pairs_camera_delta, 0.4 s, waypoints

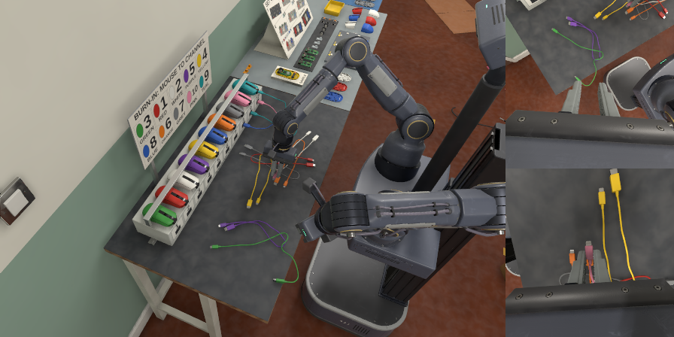R 86 17 1400, -11 76 64, -93 -31 21, 11. L 138 148 954, -23 28 93, 85 -40 33, 26. Base. Camera 1187, 2 -61 -79

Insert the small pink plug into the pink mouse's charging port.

R: position x=+70 y=-95 z=-12 rotation rx=-0.4 ry=+15.3 rz=+19.2 grip=-11 | L: position x=+0 y=+0 z=+0 rotation rx=+0.0 ry=+0.0 rz=+0.0 | base forward=+0 left=+0 turn_left=+0.0
